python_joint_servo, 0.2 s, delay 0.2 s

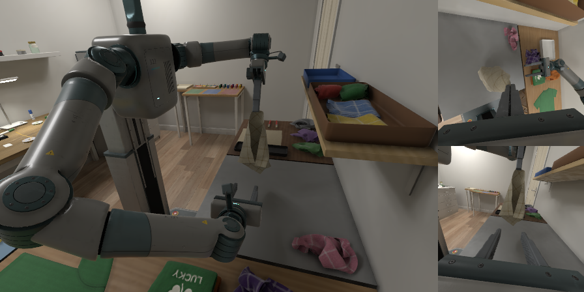R joints 41 64 -70 93 -26 56 -109, 501 -233 935, 0 97 -26, 100 0 0, 56. L joints 92 37 -85 122 -84 63 85, 500 6 1128, 2 -52 -85, 0 -85 52, 2. Torso joints 793. Camera 591 -769 1377, -27 85 -46, 96 28 -5
right.servo_j([0.713, 1.113, -1.227, 1.628, -0.452, 0.981, -1.895])
right.gripper.move(0.056)
left.servo_j([1.604, 0.653, -1.485, 2.138, -1.469, 1.095, 1.486])
left.gripper.move(0.002)
torso.move(0.793)

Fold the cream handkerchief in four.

left.servo_j([1.671, 0.606, -1.534, 2.260, -1.708, 1.160, 1.769])
left.gripper.move(0.000)
